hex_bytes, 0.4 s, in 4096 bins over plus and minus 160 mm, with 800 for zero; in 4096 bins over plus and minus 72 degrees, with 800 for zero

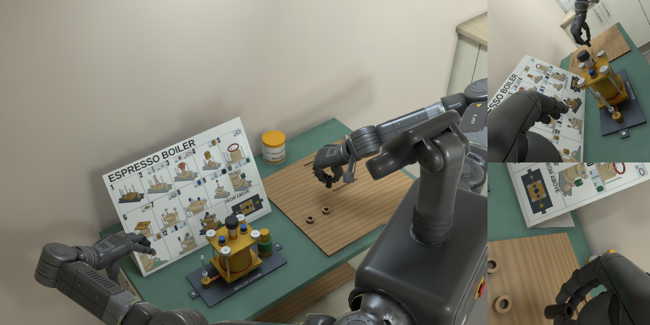R 177 1172 1241, 10 97 24, -92 0 40, 10, tips 15 32 124, 24 56 125, 6 58 126, -10 42 59, -22 41 53. L -317 1072 858, 19 96 21, -61 28 -74, 96, tips 15 12 123, 21 -106 124, 4 -106 125, -13 -107 122, -28 -104 102. Base. Camera 1281, -4 66 75, 100 6 0

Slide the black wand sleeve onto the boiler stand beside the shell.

9A894B447800800800FFF8008008008008008007F87FB7F48008008008008008008057FF7FE800800800000800800800800800800800800800800800800800800800800800800
